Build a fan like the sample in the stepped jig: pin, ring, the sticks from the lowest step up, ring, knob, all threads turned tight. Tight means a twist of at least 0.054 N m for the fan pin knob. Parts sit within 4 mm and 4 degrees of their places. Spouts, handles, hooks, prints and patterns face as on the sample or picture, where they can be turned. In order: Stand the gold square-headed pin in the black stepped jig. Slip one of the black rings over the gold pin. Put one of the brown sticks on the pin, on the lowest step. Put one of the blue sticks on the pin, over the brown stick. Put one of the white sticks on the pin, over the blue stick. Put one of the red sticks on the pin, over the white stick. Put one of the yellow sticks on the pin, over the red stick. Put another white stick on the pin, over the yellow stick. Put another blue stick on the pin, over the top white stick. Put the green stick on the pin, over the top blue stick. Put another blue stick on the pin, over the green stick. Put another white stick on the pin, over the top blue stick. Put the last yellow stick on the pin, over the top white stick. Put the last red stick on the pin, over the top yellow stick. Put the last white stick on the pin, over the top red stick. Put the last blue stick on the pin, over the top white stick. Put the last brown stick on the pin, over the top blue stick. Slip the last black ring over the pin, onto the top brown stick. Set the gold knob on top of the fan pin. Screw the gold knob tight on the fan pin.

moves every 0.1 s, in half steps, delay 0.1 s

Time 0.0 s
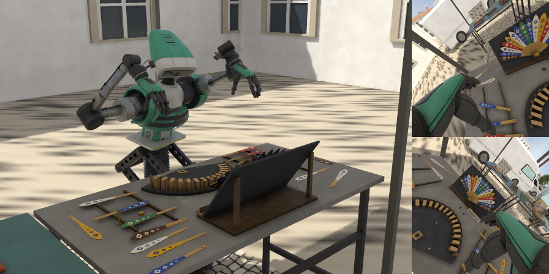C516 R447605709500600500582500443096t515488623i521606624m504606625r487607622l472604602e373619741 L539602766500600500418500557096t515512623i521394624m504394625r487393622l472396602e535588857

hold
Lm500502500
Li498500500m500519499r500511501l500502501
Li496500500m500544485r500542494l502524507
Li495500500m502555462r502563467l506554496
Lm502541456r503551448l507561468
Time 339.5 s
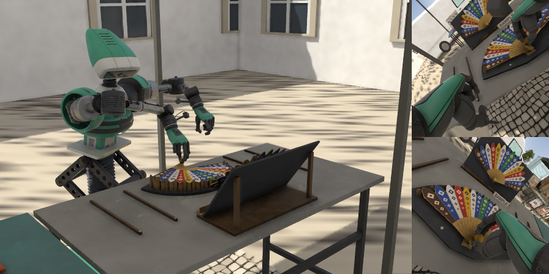C516 R470669745500600500548500412014t515532624i524559624m506563625r490543556l478542551e411595704 L492660804500600500435500576017t517476607i517431608m507457574r490460566l479461560e455616906

R500500500500570500500t500511497
R500500500500554500500t500513496i499497499m499490496e524508529
R499500498500536500500t500515495m499489495
Rt499509497i500499500m500492496e508494514
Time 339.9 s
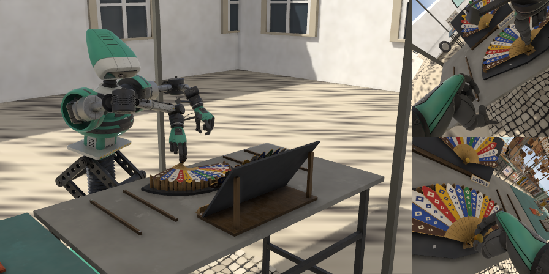C516 R470669745500600500505500400014t515532624i523558624m506563625r490543556l478542551e416596710 L492660804500600500435500576017t517476607i517431608m507457574r490460566l479461560e454616906

Ri500499500m500492497
Rt499510497
Ri499498500m500491497
Rt500505499i500499500m500495499
R500498500t500499500i500500499m500500499
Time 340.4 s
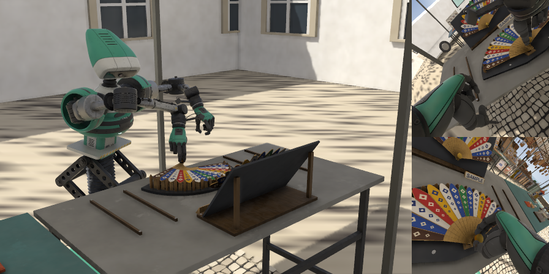C516 R470669745500600500501500400014t515532624i523559625m506563625r490543556l478542551e416596711 L492660804500600500435500576017t517476607i517431608m507457574r490460566l479461560e454616906

Ri500501500m500501500
R500498500t500499500i500502500m500502500
Rt500498500i500503500m500502500
Rt500497500i500503500m500503500
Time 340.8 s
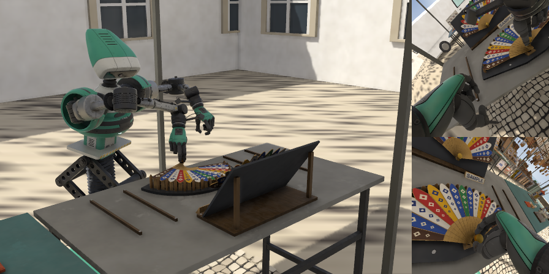C516 R470669745500600500501500400018t515530624i524561625m506565625r490543556l478542551e416596711 L492660804500600500435500576017t517476607i517431608m507457574r490460566l479461560e454616906

Rt500493500i500509501m500506500r500498504l501498502
Rt500495500m500505500r500499503l500499503
Ri500506500r500498507l501498506
Ri500503500r500500504l500500504
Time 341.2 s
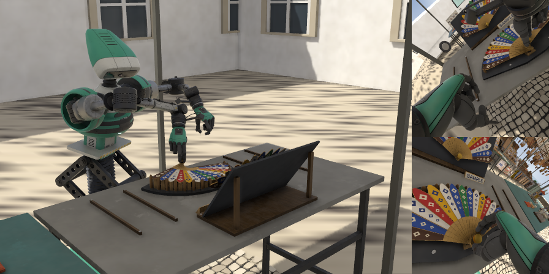C516 R470669745500600500501500400031t515524624i524569625m506570625r490542560l478540554e416595711 L492660804500600500435500576017t517476607i517431608m507457574r490460566l479461560e454616906

Rr500500504l500500502
Rt500499500r500500502l500500502
Rr500500502
hold
Rr500499501l500500501
Rr500499501
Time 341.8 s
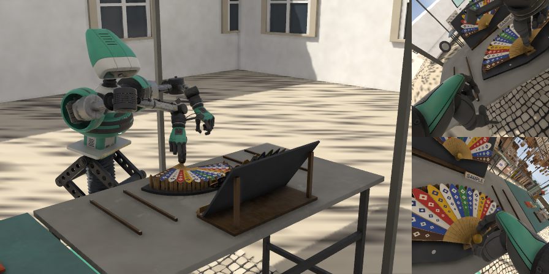C516 R470669745500600500501500400033t515523624i524570625m506571625r490541565l478540559e416595711 L492660804500600500435500576017t517476607i517431608m507457574r490460566l479461560e454616906

hold
Rr500499501
Rl501499501
R498498501500484500500
R499498502500462500500
R499498502500432500500
R499498502500408500500e452478453
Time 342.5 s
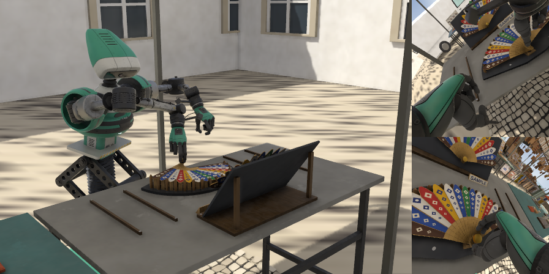C516 R470668746500600500518500402033t515523624i524571625m506571625r490540566l479539560e413594707 L492660804500600500435500576017t517476607i517431608m507457574r490460566l479461560e454616906

R496498501502396499500
R496498501502394499500e429490438
R497498503502394499500
R497498503502392499500e419510439
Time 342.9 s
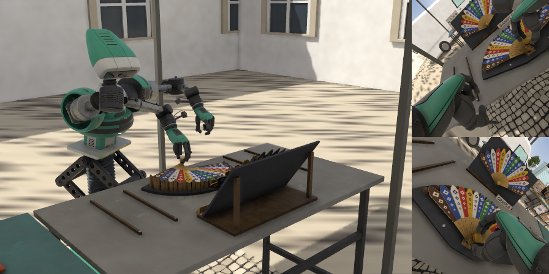C516 R470668746500600500579500439033t515523624i524571625m506571625r490540566l479539560e399592695 L492660804500600500435500576017t517476607i517431608m507457574r490460566l479461560e454616906

R496498501502392499500
R498498501502394499500e431510459
R498498501504404499500
R500498500504414499500
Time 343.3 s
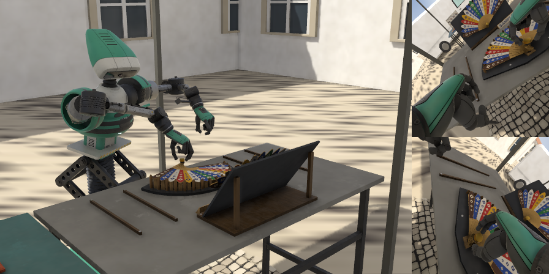C516 R470668746499600499600501510033t515523624i524571625m506571625r490540566l479539560e386594687 L492660804500600500435500576017t517476607i517431608m507457574r490460566l479461560e454616906

R501498498503422497500
R503498497501426498500
R501498498502426499500
R499500498500422500500
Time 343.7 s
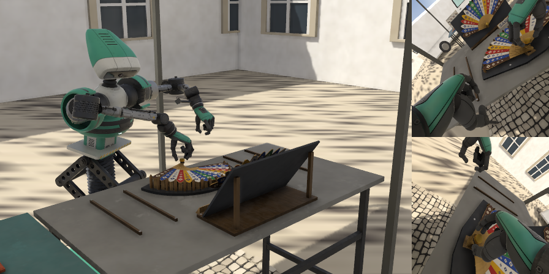C516 R470668746500600499580500561033t515523624i524571625m506571625r490540566l479539560e384600684 L492660804500600500435500576017t517476607i517431608m507457574r490460566l479461560e454616906

R499500498500414500500
R499500498502404499500
R501500498502396499500e564536528
R501500498502392499500
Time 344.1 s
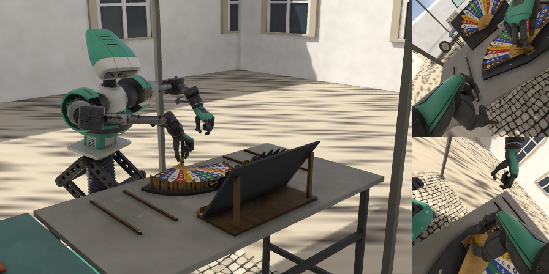C516 R469668745500600500529500596033t515523624i524571625m506571625r490540566l479539560e393610687 L492660804500600500435500576017t517476607i517431608m507457574r490460566l479461560e454616906

R502498499499392498500
R500500500499392498500e581510561
R502500499498392499500
R501500498498394501500e571496572
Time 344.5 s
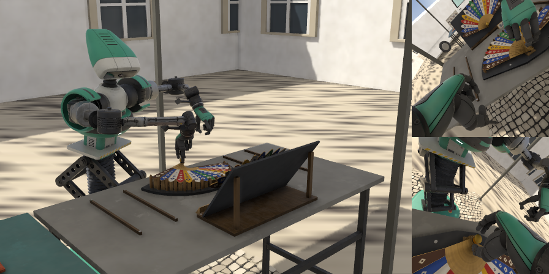C516 R469668745501600501455500589033t515523624i524571625m506571625r490540566l479539560e409612698 L492660804500600500435500576017t517476607i517431608m507457574r490460566l479461560e454616906

R501502498498412501500
R501500498498436501500
R499500498496466499500
R499500498498486499500
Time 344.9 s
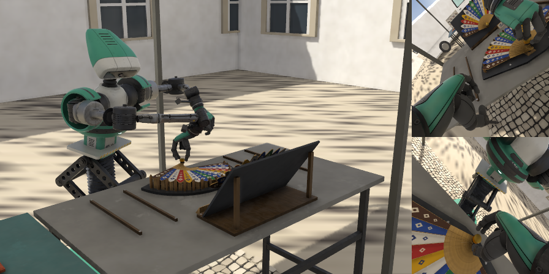C516 R470668745500600501414499552033t515523624i524571625m506571625r490540566l479539560e417613707 L492660804500600500435500576017t517476607i517431608m507457574r490460566l479461560e454616906

hold
R500500500
R500500500498502501500
hold
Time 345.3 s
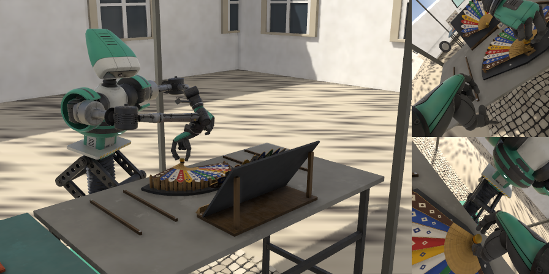C516 R470668745500600500413500549033t515523624i524571625m506571625r490540566l479539560e417613707 L492660804500600500435500576017t517476607i517431608m507457574r490460566l479461560e454616906

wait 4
Rt500504500i500495500m500495500
R498502501t500509500
Ri500495500m500495500
Rt500503500i500495500m500495500
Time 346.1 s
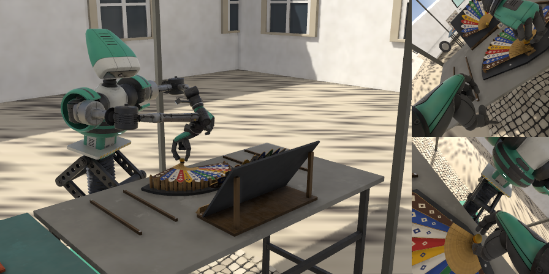C516 R470669745500600500413500550023t515528624i524566625m506566625r490540566l479539560e417613707 L492660804500600500435500576017t517476607i517431608m507457574r490460566l479461560e454616906

Rt500503500i500496500m500496500
Rt501508498i499496499m500496498r500501499l500500499
Rt502519494i499493497m500493496r500500497l500500497
R500500500500502500500t503526490i498490496m500489495l501500497
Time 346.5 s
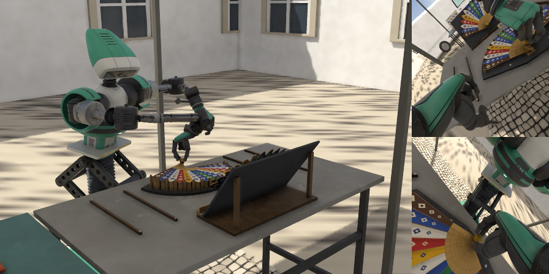C516 R469669745500600500413500550017t515531624i523562625m506564625r490540566l479539559e417613707 L492660804500600500435500576017t517476607i517431608m507457574r490460566l479461560e454616906

R501498502500514500500t502524490m499488495r500500497
R499498502500532500500i498488496m499486494r500500497l501501497e485496481
R498498501500554500500r500500497
R498498499500570500500t501519493i499490497m500487495r500500497l500500498
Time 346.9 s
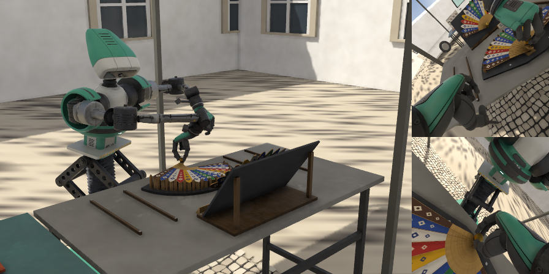C516 R469669745500600499422500562013t516534623i523561624m506564625r490540562l479540555e414612704 L492660804500600500435500576017t517476607i517431608m507457574r490460566l479461560e454616906

R498500501502578499500t501514495i499493498m500490496r500500497l500500498e450500447
R499500502502578499500t501517494i499492498l500500498
R499498502500578500500t501518493i499491497m500489495r500501498l500501498
R499498502500578500500t501520493m500488495e440490454
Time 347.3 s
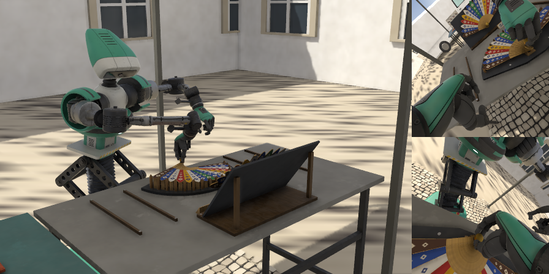C516 R469669745500600500465500594014t515534623i523561625m506564625r490540558l479540553e404613694 L492660804500600500435500576017t517476607i517431608m507457574r490460566l479461560e454616906

R498498501500578500500t501519493m500489495r500501499l500501499
R498498501500578500500t502518494i498493498r499501499l500501499
R501498502500578500500t502517494m499489496e444480470
R501498502499578498500m499490496r499501499
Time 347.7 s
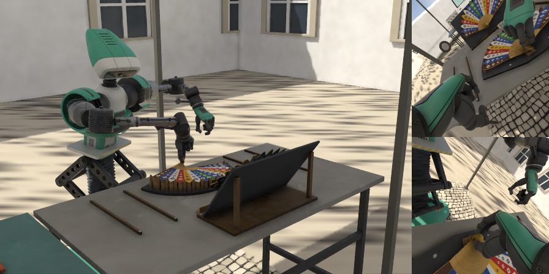C516 R469669745499600499520501598014t515533623i524560625m506564625r490541557l478541551e392609686 L492660804500600500435500576017t517476607i517431608m507457574r490460566l479461560e454616906

R501500502499578498500t502517494r500501499e456466483
R498500501500580500500t502516494r500502499
R498500501500578500500e472448497
R499500502500576500500
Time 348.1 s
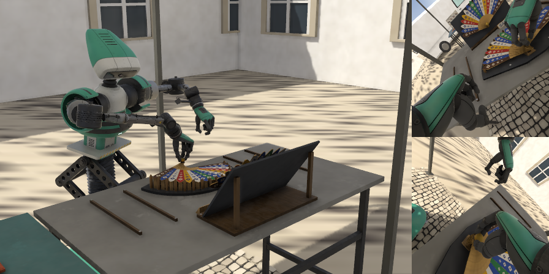C516 R469669746500600499569501573014t515533623i523561625m505563625r490543556l478541551e384601684 L492660804500600500435500576017t517476607i517431608m507457574r490460566l479461560e454616906

R499500502501576502500e497472503
R501500502501578502500t502518494
R502500499500580500500
R502500499498580501500
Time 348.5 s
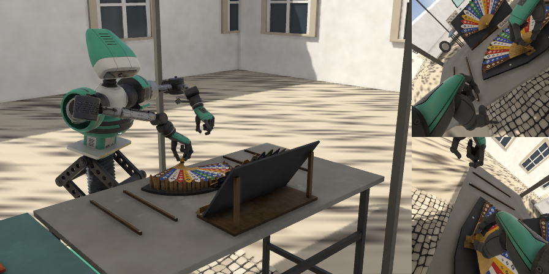C516 R470669746500600500596500527014t515533623i523560625m505563625r490543556l478541551e385597686 L492660804500600500435500576017t517476607i517431608m507457574r490460566l479461560e454616906

R502500499498580501500
R502500499498580501500e551490528
R501498498498580501500t501517494
R501498498499580502500
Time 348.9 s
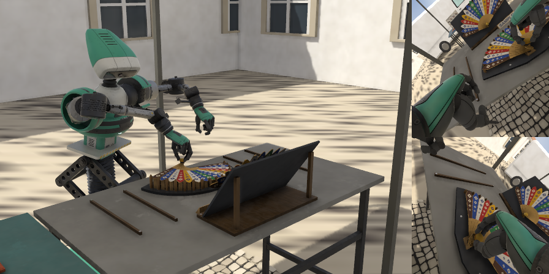C516 R470669746501600500596499472014t515533624i523561625m505563625r490543556l478541551e394595691 L492660804500600500435500576017t517476607i517431608m507457574r490460566l479461560e454616906

R501500498499580502500e562490545
R502500499499580502500t501516495i499493498
R500500500498580501500m500491497
R500500500498580501500t501513496i499495498m501492497e554496554
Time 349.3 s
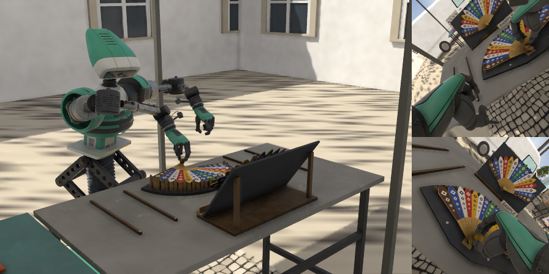C516 R470669746500600500566500425014t515533624i523560625m505563625r490543556l478541551e407595700 L492660804500600500435500576017t517476607i517431608m507457574r490460566l479461560e454616906

R499500498498578501500t501514495
R501498498499576502500
R499498498501564502500e533512537
R500498500500548500500t501516494i499494498m499491496
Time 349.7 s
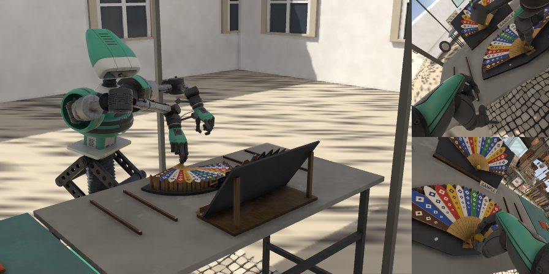C516 R470669745500600500517500402014t515533624i523560624m507564625r490543556l478541551e415596709 L492660804500600500435500576017t517476607i517431608m507457574r490460566l479461560e454616906

R499498498500528500500t502517494i499493498m499490496
R500498500500510500500t502518494
Rt502518493m500489495
Rt502516495i499494498m500490496
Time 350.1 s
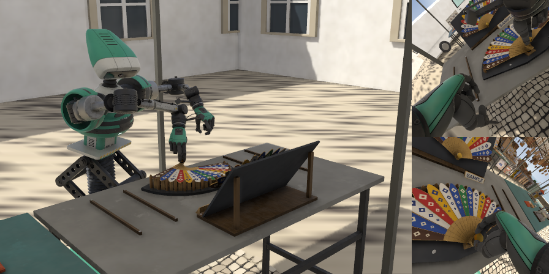C516 R470669745500600500500500400014t515534623i524560625m506564625r490543556l478541551e417597711 L492660804500600500435500576017t517476607i517431608m507457574r490460566l479461560e454616906

Rt501509497i499497499m500493497
Rt500503499i500499500m500497499
Rt499500500i500501500m499500500
R500496500t500499500i500501500m500501500
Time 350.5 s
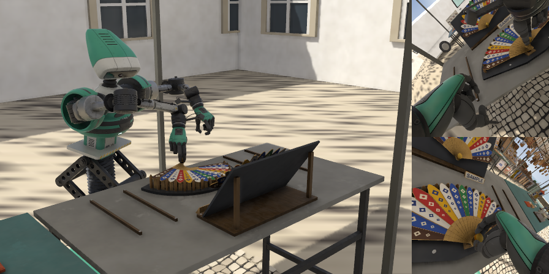C516 R470669745500600500501500400016t515532624i524561625m507564625r490543556l478541551e417597711 L492660804500600500435500576017t517476607i517431608m507457574r490460566l479461560e454616906

Rt500499500i500502500m500502500
Rt500499500i500502500m500502500
R500500500500498500500t500495500i500505500m500505500r500499501l500500501
R498500501500482500500t500493500i500507500m500506500r500497503l500500503
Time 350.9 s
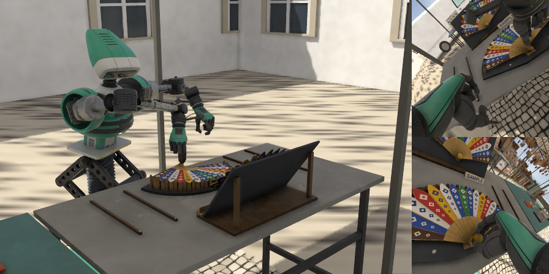C516 R470668745500600500501500400020t514530624i524563625m506567626r490543556l478541551e417597711 L492660804500600500435500576017t517476607i517431608m507457574r490460566l479461560e454616906

R498500501500458500500m500503499r500498506l500499503
R498498501500430500500m500501500r500499506l501498505
R498498501502408499500t501498500r500500503l500499503e448480448
R496498501502396499500i500501500r500500502l500500503
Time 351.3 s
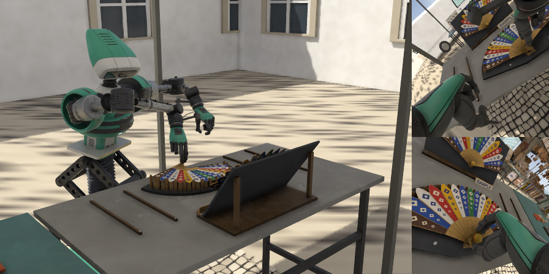C516 R471669746500600500536500407032t514524624i524570625m506571625r490541562l478540556e410594704 L492660804500600500435500576017t517476607i517431608m507457574r490460566l479461560e454616906

R497498503502392499500r500500502l500500502e426492435
R497498503502392499500
R497498503502392499500r500500502e420508443
R497498503501392498500r500500502l501500501
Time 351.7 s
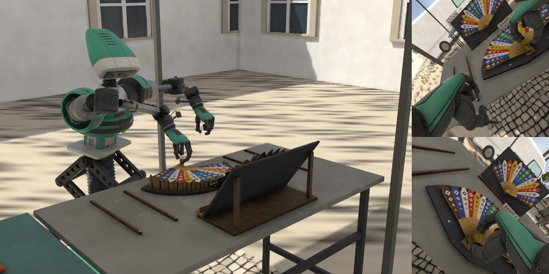C516 R470668746499600500590501457033t515523624i524571625m506571626r490540564l478540558e395594691 L492660804500600500435500576017t517476607i517431608m507457574r490460566l479461560e454616906

R498498501501394498500e431510461
R498498499502404499500
R499498498504416499500l500499501
R500500500504422499500
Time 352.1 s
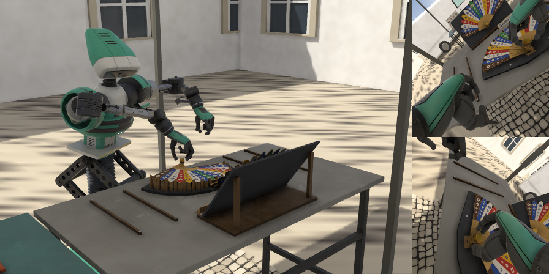C516 R469668746499600499596501527033t515523624i524571625m506571626r490540566l479540559e384596685 L492660804500600500435500576017t517476607i517431608m507457574r490460566l479461560e454616906

R504498499501424498500
R501498498502424499500
R499500498502420499500
R499500498502410499500
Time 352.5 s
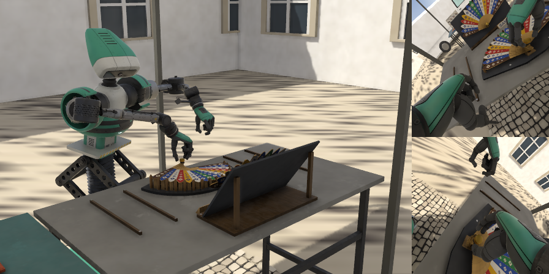C516 R469668746500600500569501572033t515523624i524571625m506571626r490540566l479539560e385604684 L492660804500600500435500576017t517476607i517431608m507457574r490460566l479461560e454616906

R499500498500400500500
R499500498500394500500
R502500499499394498500e576522542
R502500499501392498500
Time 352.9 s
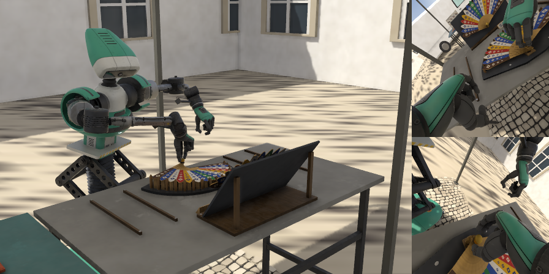C516 R469668745500600500506500600033t515523624i524571625m506571626r490540566l479539560e398612690 L492660804500600500435500576017t517476607i517431608m507457574r490460566l479461560e454616906

R501498498500392500500e581506563
R501498498498392501500
R501500498498398499500e568496568
R500502500498416501500
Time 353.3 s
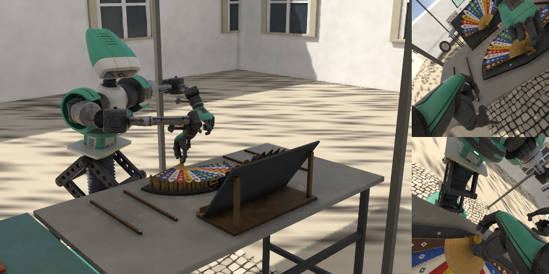C516 R469668745500600501436500577033t515523624i524571625m506571626r490540566l479539560e413613702 L492660804500600500435500576017t517476607i517431608m507457574r490460566l479461560e454616906

R501500498498442501500
R501500498498470499500
hold
hold
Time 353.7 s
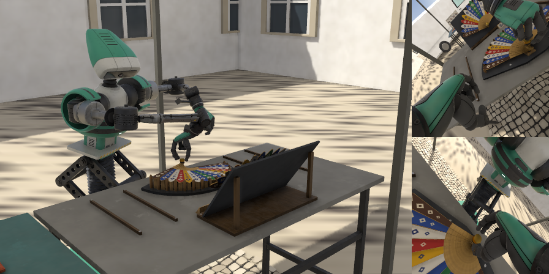C516 R470668745500600501413500549033t515523624i524571625m506571626r490540566l479539560e417613707 L492660804500600500435500576017t517476607i517431608m507457574r490460566l479461560e454616906

hold
Rt500503501i500498501m500496500
R500502500t500508501i500492501m500495500
Rt500506500i500493500m500494499
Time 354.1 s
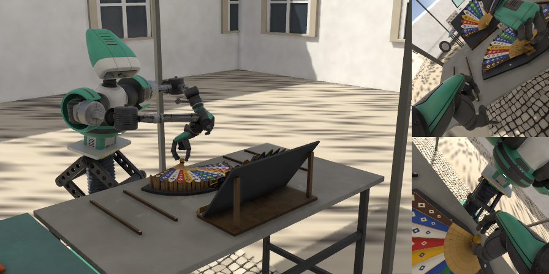C516 R470669745500600500413500549028t515526625i524568626m506568626r490540566l479539560e417613707 L492660804500600500435500576017t517476607i517431608m507457574r490460566l479461560e454616906

Rt500506500i500493500m500494500
Rt500503499i500497499m500499499
Rt501511497i499495498m500496498r500500498l500501498
Rt502521493i498491497m500492496r500500497l501500497
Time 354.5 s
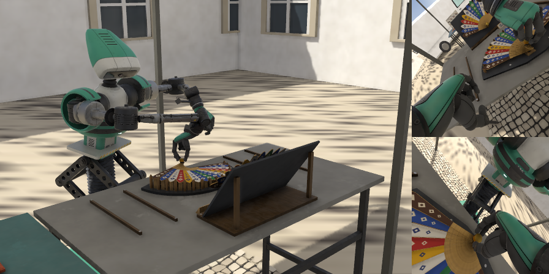C516 R470669745500600500413500550018t515531624i524562625m506564625r490540566l478539559e417613707 L492660804500600500435500576017t517476607i517431608m507457574r490460566l479461560e454616906

R500498500500502500500t503526490i498487496m499488495l501501497
R498498501500516500500r500500497l501501497
R498498501500532500500t502524490i498487495m499486495r500500497e485496481
R498500501500554500500t502523491l500500498
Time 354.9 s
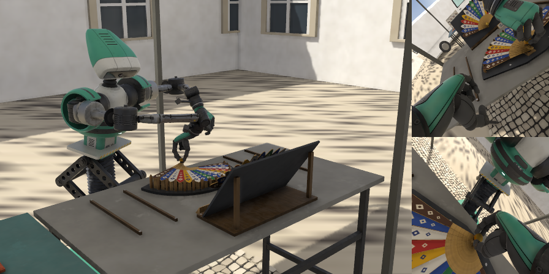C516 R470669745500600500419500559011t516535623i524558624m505564625r490540562l479540555e415613705 L492660804500600500435500576017t517476607i517431608m507457574r490460566l479461560e454616906

R498498501500570500500t501521492i498491497r500500497l500500498
R496500501501578502500t501519493i498493498m500487495l500500498e453500449
R498498501500578500500t500517494i499494498m501490496r500501497l500501498
R499498502500578500500t500514495i499495498m501491496l500501498
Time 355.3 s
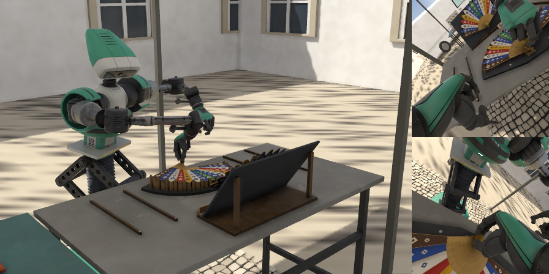C516 R469669745500600499459501591012t516534623i523558624m505564625r490541559l479540553e406613696 L492660804500600500435500576017t517476607i517431608m507457574r490460566l479461560e454617906

R499498502502578499500t499512496i499496499m501492497r500501498e440492454
R499498502502578499500t499510497i499498499m500493497r500501498l500501499
R498498501500580500500t500509497l500501499
R498498501500580500500t500508498m499493498r499501499e444480470
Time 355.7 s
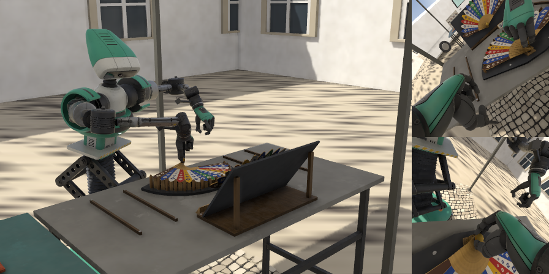C516 R469669745500600499513501599013t514534624i523558624m507565625r490542556l478542551e395611688 L492660804500600500435500576017t517476607i517431608m507457574r490460566l479461560e454616906

R501498502500578500500t501509498m499491497r499501499
R501500502500578500500t501512496i499497499m500490496
R499500502500578500500t502513496m500490496e464456491
R499500502500578500500
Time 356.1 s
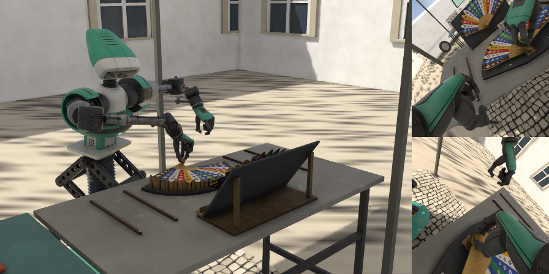C516 R469669746500600499564501577013t515534624i523558624m506564625r490543556l478542551e386604684 L492660804500600500435500576017t517476607i517431608m507457574r490460566l479461560e454616906

R499498502500576500500t501512496
R499500502500576500500e495478504 Le500502500
R501500502500578500500
R502500499500580500500
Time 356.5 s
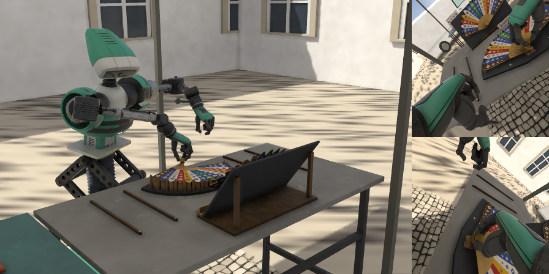C516 R469669746500600500594500534013t515533624i523558624m506564625r490543556l478542551e384598685 L492660804500600500435500576017t517476607i517431608m507457574r490460566l479461560e454616906

R502498499500580500500
R502498499498580501500
R502500499498580501500e553492529
R501500498499580502500
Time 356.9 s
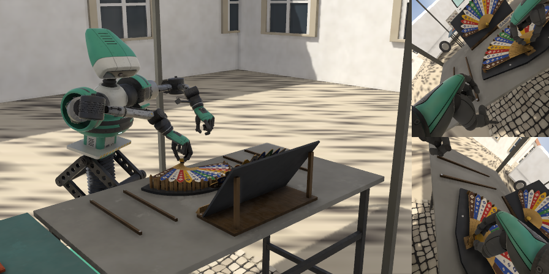C516 R470669746501600500598499479013t515533624i523558624m506564625r490543556l478542551e392597688 L492660804500600500435500576017t517476607i517431608m507457574r490460566l479461560e454616906

R501500498499580502500e563492543
R501498498499580502500
R502500499498580501500e564496551
R502500499499580502500
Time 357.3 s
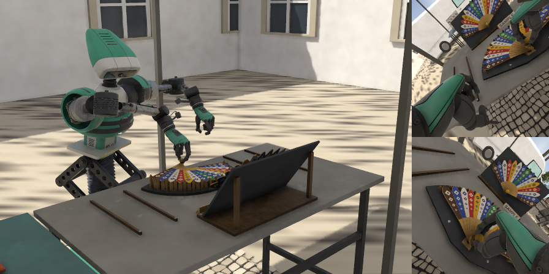C516 R470669746501600500571500430013t515534624i523558624m506564625r490543556l478542551e404596697 L492660804500600500435500576017t517476607i517431608m507457574r490460566l479461560e454616906

R499500498499580502500e555492556
R499500498499580502500
R499498498498576501500
R500498500498564501500e532514535
